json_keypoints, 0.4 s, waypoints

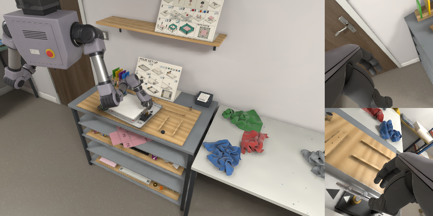R 202 -462 117, 1 0 -100, -41 -91 0, 30, tips 15 24 124, 23 70 125, 5 69 125, -11 40 66, -27 38 59. L 380 329 251, -9 0 -100, -100 0 9, 57, tips 15 -11 124, 24 -82 125, 5 -83 126, -11 -40 66, -27 -38 60. Base. Camera -936 -788 1019, 78 14 -61, 20 -98 2
{"right": {"points": [200.9, -462.6, 237.3, 211.8, -439.7, 117.3, 191.3, -485.2, 117.2], "thumb": [15.2, 24.4, 124.3], "index": [22.5, 69.5, 124.9], "middle": [5.0, 69.1, 124.8], "ring": [-11.3, 40.0, 66.0], "little": [-27.1, 38.0, 59.2]}, "left": {"points": [390.8, 329.3, 370.7, 341.7, 329.6, 254.7, 418.1, 329.3, 247.7], "thumb": [15.3, -10.8, 124.3], "index": [23.7, -82.3, 125.2], "middle": [5.0, -82.8, 125.6], "ring": [-11.3, -39.9, 65.7], "little": [-27.0, -37.5, 59.6]}, "base": [0.0, 0.0, 0.000]}

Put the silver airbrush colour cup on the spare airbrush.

{"right": {"points": [290.2, -577.3, 229.8, 293.5, -552.7, 109.7, 288.4, -602.3, 109.8], "thumb": [15.3, 23.7, 124.0], "index": [23.0, 69.5, 124.9], "ring": [-11.5, 40.0, 66.2], "little": [-27.4, 37.9, 59.3]}, "left": {"points": [390.8, 329.2, 370.7, 341.8, 329.5, 254.7, 418.1, 329.2, 247.8], "thumb": [15.4, -10.3, 124.3], "index": [24.0, -81.8, 125.2], "middle": [5.0, -83.0, 125.7], "ring": [-11.4, -39.9, 65.8], "little": [-27.0, -37.5, 59.7]}, "base": [0.0, -0.1, 0.000]}
